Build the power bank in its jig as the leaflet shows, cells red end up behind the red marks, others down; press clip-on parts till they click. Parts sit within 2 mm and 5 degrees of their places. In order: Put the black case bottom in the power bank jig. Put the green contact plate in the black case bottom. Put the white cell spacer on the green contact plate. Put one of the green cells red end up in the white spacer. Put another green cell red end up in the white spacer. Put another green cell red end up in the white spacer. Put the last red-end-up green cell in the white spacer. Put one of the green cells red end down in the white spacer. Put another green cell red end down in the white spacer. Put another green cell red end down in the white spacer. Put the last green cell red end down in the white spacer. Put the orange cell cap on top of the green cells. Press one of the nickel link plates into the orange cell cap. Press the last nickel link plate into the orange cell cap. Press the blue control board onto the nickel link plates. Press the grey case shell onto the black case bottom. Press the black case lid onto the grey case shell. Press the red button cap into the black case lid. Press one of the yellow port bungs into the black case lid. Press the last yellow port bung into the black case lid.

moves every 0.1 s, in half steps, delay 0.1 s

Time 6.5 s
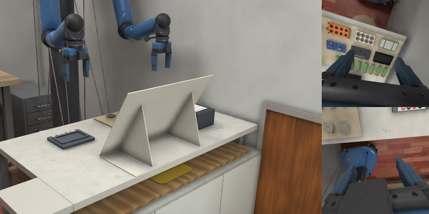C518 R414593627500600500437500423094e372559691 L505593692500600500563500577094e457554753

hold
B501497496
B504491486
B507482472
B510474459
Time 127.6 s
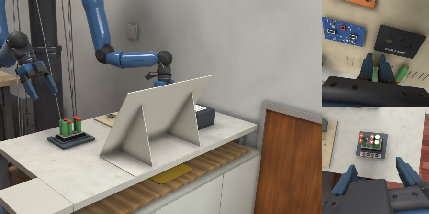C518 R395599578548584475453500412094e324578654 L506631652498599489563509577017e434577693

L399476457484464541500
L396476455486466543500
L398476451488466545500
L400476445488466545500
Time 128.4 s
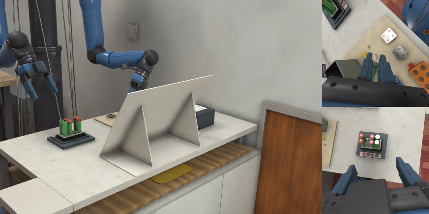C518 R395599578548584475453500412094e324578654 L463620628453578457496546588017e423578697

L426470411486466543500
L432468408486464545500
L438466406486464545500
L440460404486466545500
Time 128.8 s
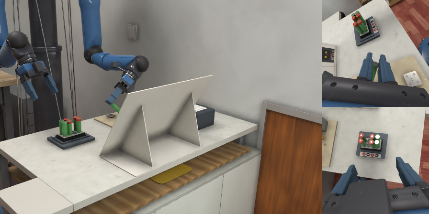C518 R395599578548584475453500412094e324578654 L447613608445556437458547578017e420579699

L444456403488466545500
L446454405490466545500
L448452407490466547500
L449454415492468547500
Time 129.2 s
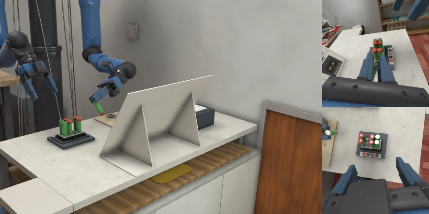C518 R395599578548584475453500412094e324578654 L434603586448531420427532560017e419579699

L451458421494472546500
L457472436494476542500
L466486453497480534500
L480504472498486522500
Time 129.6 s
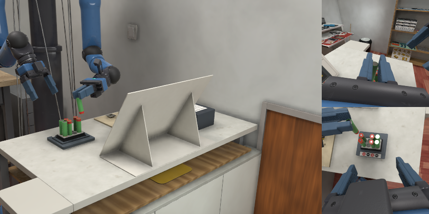C518 R395599578548584475453500412094e324578654 L424596571458512410410507543017e419579697

L491516487499494510500
L496516496500498504500
L498508500
L500502500
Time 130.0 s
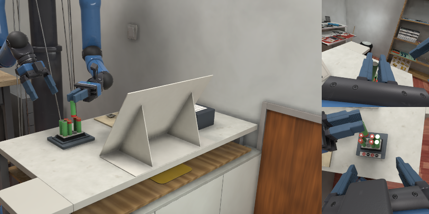C518 R395599578548584475453500412094e324578654 L422598568461508408408500539017e419579696

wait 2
L500500500
hold
L502502500502500500500
L504508502
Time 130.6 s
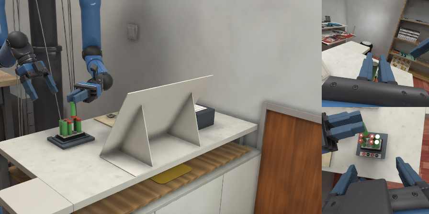C518 R395599578548584475453500412094e324578654 L422599568461509408408500539017e419579696

L502528502
L500550500
L500558500
L500556502
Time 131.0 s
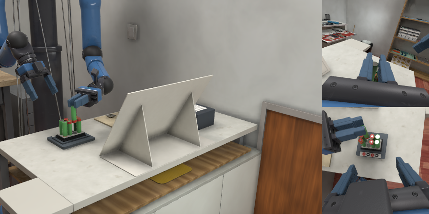C518 R395599578548584475453500412094e324578654 L422606568461509408408500539017e420578694

L500538502
L500518500
L500510500
L500508500
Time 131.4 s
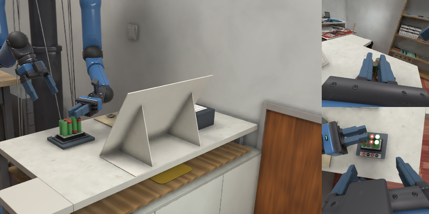C518 R395599578548584475453500412094e324578654 L422614568461509408408500539017e421578692

L500506500
L500504500
L500502500
hold
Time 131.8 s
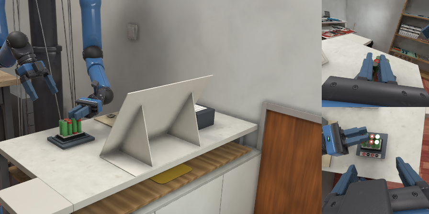C518 R395599578548584475453500412094e324578654 L422615568461509408408500539017e421578691

hold
L500498502500500502516
hold
L500500500
hold
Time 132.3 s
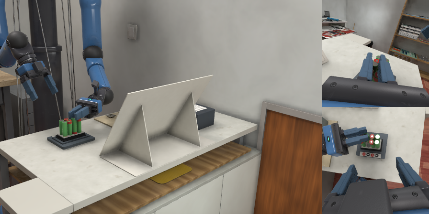C518 R395599578548584475453500412094e324578654 L422615568461509408408499539017e421578691

hold
hold
hold
hold
L503484508498502496500
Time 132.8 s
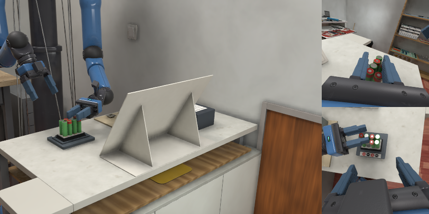C518 R395599578548584475453500412094e324578654 L422615568461509408408499539033e421578691

L510470519497506488500
L528478545498514476500
L544494572497522462500
L552514589500528456500
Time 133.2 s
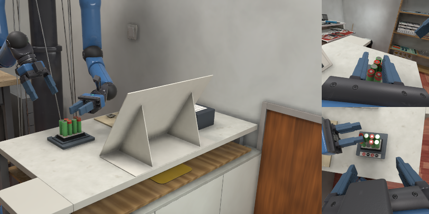C518 R395599578548584475453500412094e324578654 L427611575456513411412513546033e419579697

L556526595502530454500
L560530596506532452500
L564528592508532453500
L570524589508530453500
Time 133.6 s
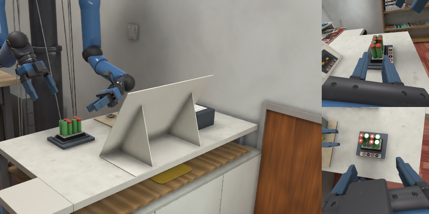C518 R395599578548584475453500412094e324578654 L440616596445534423434539564033e420579699

L577522585508530453500
L581522583508532453500
L587520580510532453500
L591520580512532453500
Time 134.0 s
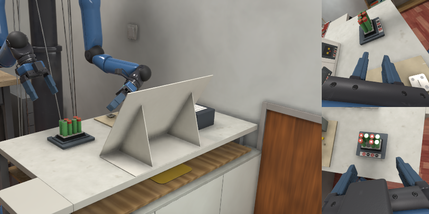C518 R395599578548584475453500412094e324578654 L457621615446558439468553578033e424578696

L593520579512532455500
L598520577512532455500
L602518573512532453500
L606514572512532453500
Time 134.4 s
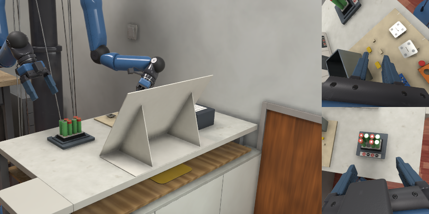C518 R395599578548584475453500412094e324578654 L478626633458579456506551586033e432577694

L606510572514532455500
L606506570516534455500
L608500570516534455500
L606498570518534457500
